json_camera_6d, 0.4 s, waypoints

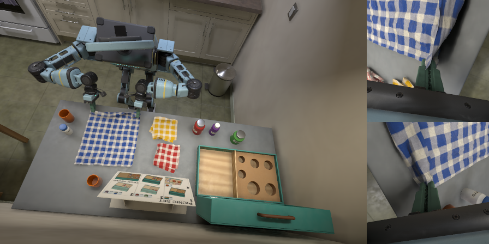R -575 -77 1138, -15 83 53, 0 54 -84, 3. L -297 -43 1163, -25 82 52, 1 -54 84, 2. Base. Camera 1111, 13 -43 -90
{"right": {"position": [-0.575, -0.077, 1.138], "rotation": [0.988, 0.130, 0.079, -0.003, 0.536, -0.844], "gripper": 0.003}, "left": {"position": [-0.297, -0.043, 1.163], "rotation": [-0.968, -0.216, -0.130, 0.007, -0.537, 0.844], "gripper": 0.002}, "base": [0.000, 0.000, 0.000]}

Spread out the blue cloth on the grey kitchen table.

{"right": {"position": [-0.575, -0.083, 1.161], "rotation": [0.986, 0.143, 0.087, -0.008, 0.561, -0.828], "gripper": 0.005}, "left": {"position": [-0.299, -0.052, 1.185], "rotation": [-0.973, -0.198, -0.122, 0.012, -0.568, 0.823], "gripper": 0.000}, "base": [0.000, 0.000, 0.000]}
